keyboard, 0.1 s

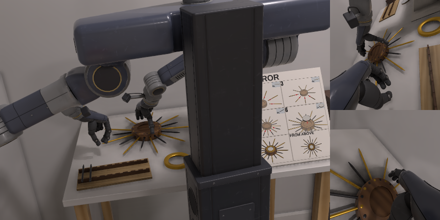R -134 641 1319, -1 100 0, -39 0 92, 96, tips 15 -26 115, 21 121 115, 4 120 116, -13 120 114, -28 114 95. L -282 610 1164, 0 100 0, -72 0 -70, 10, tips 15 -34 124, 23 -59 125, 7 -59 125, -10 -40 66, -21 -39 59. Base. Camera 1479, -4 40 91, 100 9 0

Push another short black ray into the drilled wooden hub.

R> f3 e2 little 0 1 -1 L> a2 s14 e4 x1
